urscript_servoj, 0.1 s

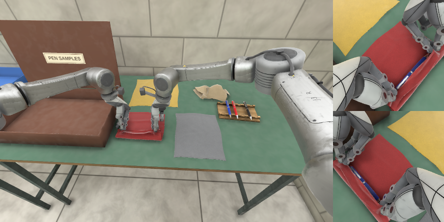R joints 85 39 -90 81 -80 64 -126, 565 -11 859, -60 12 -79, 80 12 -58, 0, tips 17 42 135, 25 54 136, 7 52 136, -11 46 60. L joints 73 47 -76 75 -83 76 -163, 593 139 858, -60 11 -79, -69 42 59, 0, tips 18 -47 134, 25 -53 136, 8 -55 137, -11 -52 132. Torso joints 668. Base. Camera 135 -10 1373, 72 -9 -69, -12 -99 0
servoj([1.4776, 0.6783, -1.5781, 1.4152, -1.4016, 1.1124, -2.1940]) # right
rq_move(255) # right
set_thumb([0.017, 0.042, 0.135]) # right
set_index([0.025, 0.054, 0.136]) # right
set_middle([0.007, 0.052, 0.136]) # right
set_ring([-0.011, 0.046, 0.060]) # right
servoj([1.2802, 0.8240, -1.3322, 1.3148, -1.4524, 1.3253, -2.8518]) # left
rq_move(255) # left
set_thumb([0.018, -0.047, 0.134]) # left
set_index([0.025, -0.053, 0.136]) # left
set_middle([0.008, -0.055, 0.137]) # left
set_ring([-0.011, -0.052, 0.132]) # left
set_torso([0.668])
set_base([0.000, 0.000, 0.0000])

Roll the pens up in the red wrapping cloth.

servoj([1.4655, 0.6696, -1.5740, 1.3802, -1.3754, 1.1298, -2.2288]) # right
set_thumb([0.021, 0.072, 0.121]) # right
set_index([0.021, 0.037, 0.128]) # right
set_middle([0.005, 0.038, 0.127]) # right
servoj([1.2805, 0.8047, -1.3351, 1.2757, -1.4403, 1.3433, -2.8758]) # left
set_thumb([0.022, -0.077, 0.120]) # left
set_index([0.019, -0.035, 0.127]) # left
set_middle([0.005, -0.043, 0.131]) # left
